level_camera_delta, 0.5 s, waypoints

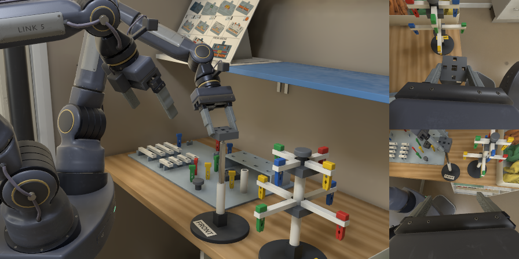R -86 192 840, 38 83 40, 72 0 -69, 110. L 80 305 1065, 27 79 -55, -89 -1 -45, 60. Base. Camera 597, 0 28 96, 100 -2 0

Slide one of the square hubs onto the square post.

R500500500 L499512500500500500491 B500500500
